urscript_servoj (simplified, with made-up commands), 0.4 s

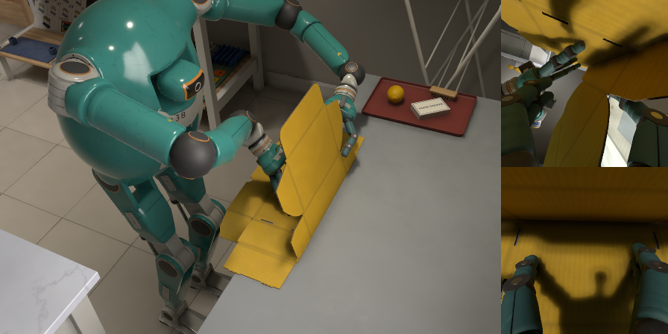R joints 90 27 -101 110 -151 82 24, 467 2 820, 68 1 -73, 6 -100 5, 126, tips 0 -76 145, 12 74 147, -12 75 147. L joints 48 58 -49 85 -39 52 16, 488 125 884, 7 -94 -35, 95 17 -25, 86, tips 0 50 146, 12 -53 147, -12 -53 146. Torso joints 471. Base. Camera 896 -901 1835, -40 62 -68, 88 47 -8
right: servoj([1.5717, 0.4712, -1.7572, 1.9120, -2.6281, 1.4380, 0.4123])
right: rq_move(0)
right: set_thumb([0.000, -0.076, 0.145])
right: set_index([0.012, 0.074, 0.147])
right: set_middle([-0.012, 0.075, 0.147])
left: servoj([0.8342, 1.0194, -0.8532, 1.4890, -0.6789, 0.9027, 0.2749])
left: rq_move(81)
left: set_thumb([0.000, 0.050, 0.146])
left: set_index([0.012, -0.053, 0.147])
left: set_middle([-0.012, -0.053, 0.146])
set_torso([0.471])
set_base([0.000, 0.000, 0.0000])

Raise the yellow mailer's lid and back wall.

right: servoj([1.5704, 0.4453, -1.7679, 1.8735, -2.6054, 1.4473, 0.3935])
right: rq_move(16)
right: set_thumb([0.000, -0.070, 0.148])
right: set_middle([-0.012, 0.069, 0.148])
left: servoj([0.9286, 0.9936, -0.9189, 1.3396, -0.7693, 0.9338, 0.2833])
left: rq_move(78)
left: set_thumb([0.000, 0.051, 0.145])
left: set_index([0.012, -0.053, 0.146])
set_torso([0.470])
set_base([0.000, 0.000, 0.0002])
